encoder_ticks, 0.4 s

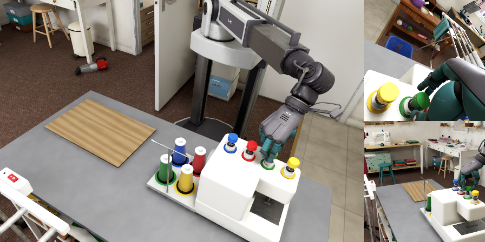R joints -47 93 212 -33 -77 65, 633 489 274, 0 0 -100, 96 -27 0, 34, tips 14 20 122, 24 70 124, 6 70 123, -8 29 66, -17 31 57. Torso joints 694. Base. Camera 1201 523 798, -65 -39 -65, -56 82 6
1517,3111,212,1672,1174,2792,34,14,20,122,24,70,124,6,70,123,-8,29,66,-17,31,57,694,0,0,2048

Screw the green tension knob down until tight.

1598,3113,168,2006,1407,2122,36,15,22,122,23,72,123,6,72,123,-9,31,74,-18,32,69,694,0,0,2048
